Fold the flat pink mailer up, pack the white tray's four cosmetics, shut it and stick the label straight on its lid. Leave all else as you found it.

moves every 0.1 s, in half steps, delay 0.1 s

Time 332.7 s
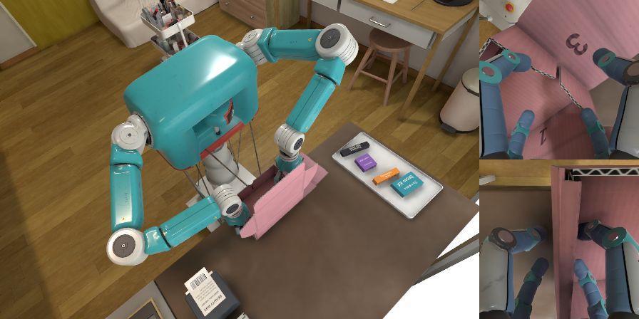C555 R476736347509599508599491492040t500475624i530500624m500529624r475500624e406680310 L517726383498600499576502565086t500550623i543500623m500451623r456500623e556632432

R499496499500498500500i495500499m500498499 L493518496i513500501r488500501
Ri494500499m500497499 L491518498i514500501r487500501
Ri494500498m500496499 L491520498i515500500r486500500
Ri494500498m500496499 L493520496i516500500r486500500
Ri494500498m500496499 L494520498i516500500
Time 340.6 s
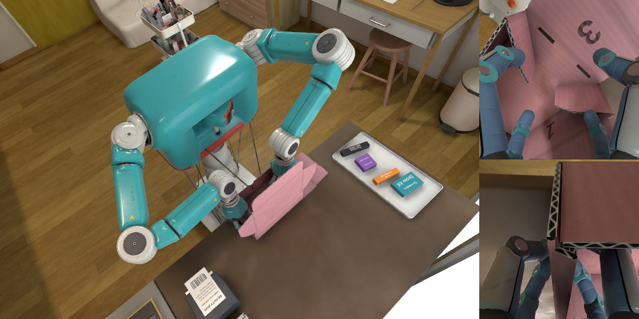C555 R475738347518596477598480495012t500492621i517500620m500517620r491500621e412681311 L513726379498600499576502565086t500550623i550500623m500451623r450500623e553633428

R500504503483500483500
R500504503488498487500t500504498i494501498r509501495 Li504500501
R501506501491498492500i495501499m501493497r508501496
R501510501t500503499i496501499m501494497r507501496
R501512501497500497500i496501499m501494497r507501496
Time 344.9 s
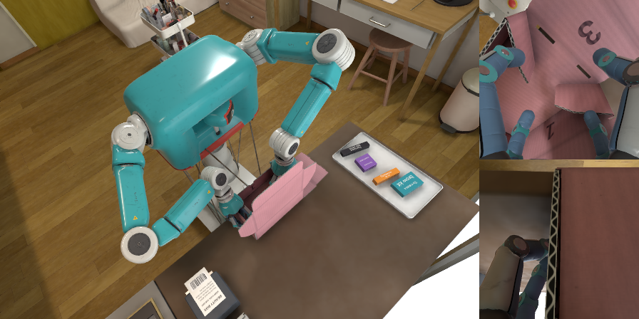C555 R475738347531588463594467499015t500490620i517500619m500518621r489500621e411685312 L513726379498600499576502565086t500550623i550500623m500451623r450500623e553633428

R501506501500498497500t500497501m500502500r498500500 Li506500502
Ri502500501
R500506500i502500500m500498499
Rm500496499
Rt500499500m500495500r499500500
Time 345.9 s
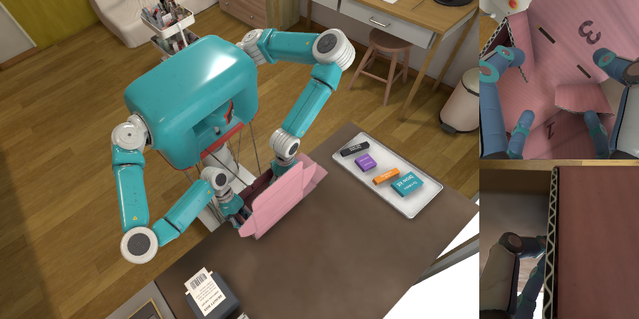C555 R475738347531588464594466499017t500486621i520500620m500517621r486500621e411684312 L513726379498600499576502565086t500550623i550500623m500451623r450500623e554633428

R508486491t500501500i494500500m500495498
R512488489t500498503i503500504m500503502r498500502
R512492487t500501500i499500500m500497499r504500498
R509494487t500513492i482500489m500480488r522500487 Li505500500
Rt500524482i467500475m500467474r534500472
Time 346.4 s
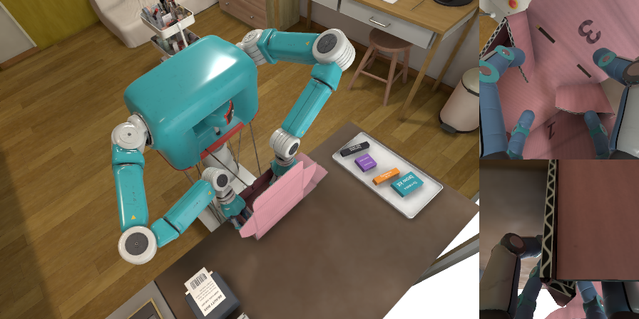C555 R478736345532588464594466500013t500488621i515500620m500514621r489500620e411681311 L513726379498600499576502565086t500550623i550500623m500451623r450500623e554634429

R504498496t500519486i473500481m500471478r528500478
Rt500516490i476500484m500472480r526500480
R501500499t500514490i477500485m500474481r525500481 Li505500501
R501504499m500474482
R501510499t500514491i478500486
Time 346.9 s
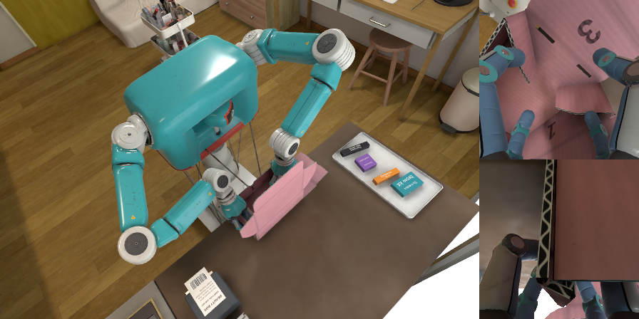C555 R478736344533587464594465500011t500489620i514500620m500514620r489500620e411681311 L513726379498600499576502565086t500550623i550500623m500451623r449500623e553633429

R501516499i479500486r525500482 Lr499500501
R500522497499500501500
R500526497
R500528497t500514490m500475483r524500482 Li507500501r500500501
hold
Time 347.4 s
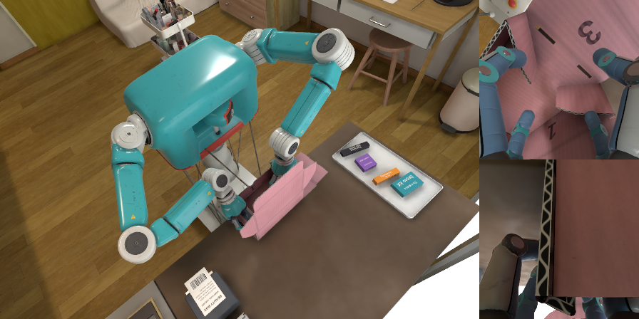C555 R478736344534586462593463501011t500490619i514500619m500514620r489500620e411682311 L513726379498600499576502565086t500550623i549500623m500451623r449500623e554634428

Rt500515490i478500486m500474482r525500481
Rt500516489i476500484m500472480r527500479 Li508500501r501500501
Rt500518487i473500481m500470477r530500476
R503500497500500500500t500519486i473500480m500469476r530500475
Li509500501r502500501
Rr530500475
hold
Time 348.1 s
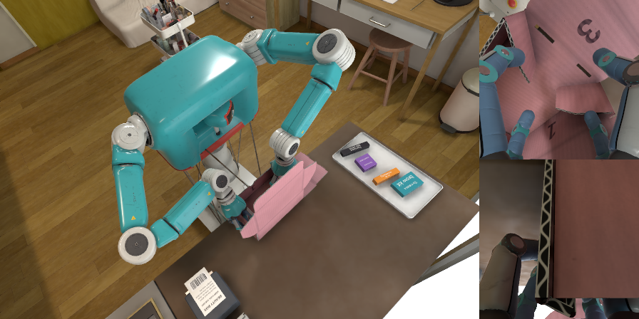C555 R478736344535586462593463501011t500490619i514500619m500514620r489500620e411682311 L513726379498600499576502565086t500550623i550500623m500451623r450500623e554633429

hold
R500498500500500500500
hold
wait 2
R500512500500502503500t500517489i475500483m500472479r528500479
R499524499500502506500t500511493i482500489m500479486r521500486
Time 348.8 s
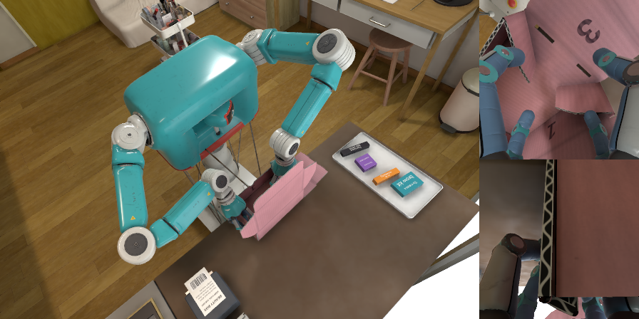C555 R478736344535586463593463501011t500490619i514500619m500514620r489500620e411682311 L513726379498600499576502566086t500550623i550500623m500451623r450500623e554633429

R499528499t500508495i487500493m500484490r516500490
R499528499502502504500r517500490 Li508500501
Rt500509495i486500493m500482490r518500489
Lr502500500
R499526499502500504500t500511494i484500491m500480489r520500488
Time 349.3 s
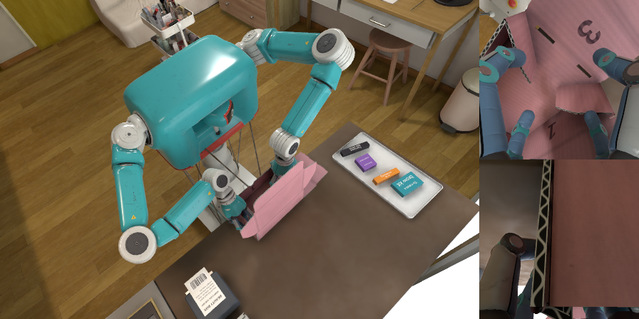C555 R478737344534586461593463501011t500489619i514500619m500514620r488500620e411683312 L513726379498600499575502566086t500550623i549500623m500451623r449500623e554634429

Li509500501
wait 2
Lr503500501
R497528500500500503500
R497528500499500501500 Li510500501
R497528500497500500500
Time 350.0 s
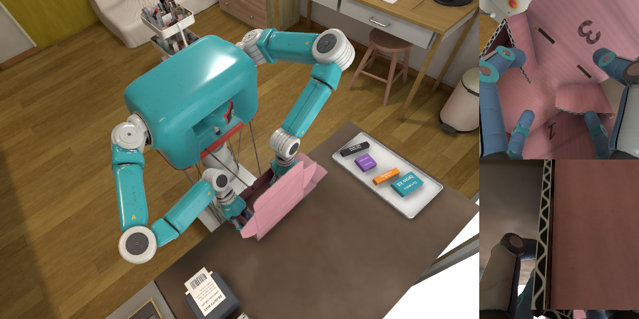C555 R478737344536585460592462502011t500489619i514500618m500514620r488500620e411683312 L513726379498600499575502566086t500550623i549500623m500451623r450500623e554634429

R497528500497500500500
R497526500497502500500
R496526502496502499500
R496528502496500499500t500510495i485500492m500481489r519500488
R496528502497500500500
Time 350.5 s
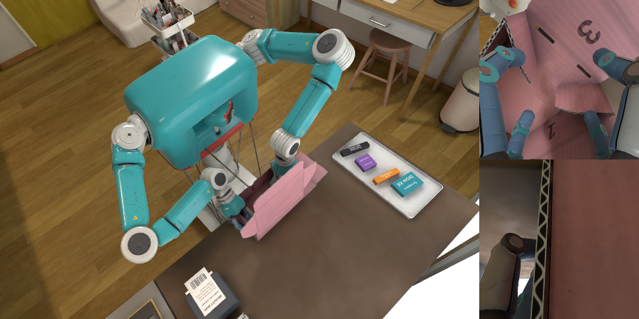C555 R478737344538582457591459502011t500489619i514500618m500514620r489500620e411685312 L513726379498600499575502566086t500550623i550500623m500451623r450500623e554634429

R497528500497500500500
Rt500509495i486500493m500482489r518500489 Lr502500502
hold
Li510500500
hold
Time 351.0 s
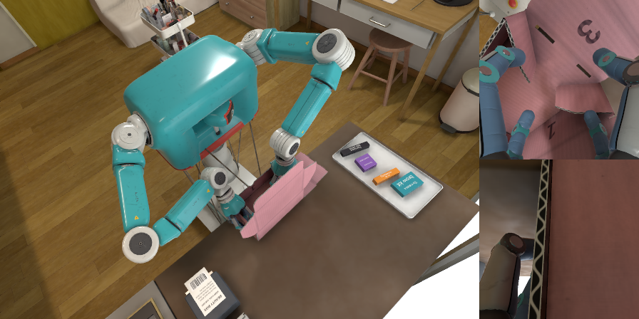C555 R478737344538581456591459503011t500489619i514500618m500514620r489500620e412685312 L513726379498600499575502566086t500550623i550500623m500451623r450500623e554634429

L500522506
Ri487500494m500483490r517500490 Lr502500501
R496526502
R496526502496500499500 Lr502500500
R496526502494500498500
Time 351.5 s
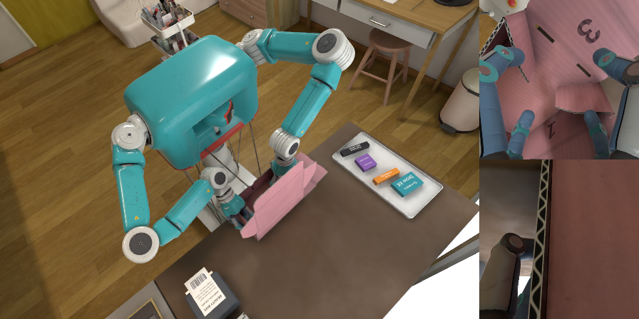C555 R478737344538581456591459503011t500489619i514500618m500514620r489500620e412685312 L513726379498600499575502566086t500550623i551500623m500451623r450500624e553634428

R496526502494500498500
R496526502494500498500 Li508500500
R495526503493500496500
R495526503493500496500 Li507500501
R495526503493500496500 Li506500501
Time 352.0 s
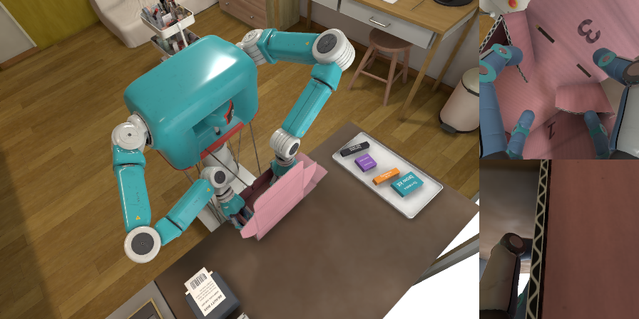C555 R478737344539579453591458503011t500489619i514500619m500514621r489500620e413686313 L513726379498600499575502566086t500550623i553500622m500451623r450500623e554634428

Rt500508496 Li505500501
Li504500502
Li503500502
hold
Li502500502
R501500499500500500500
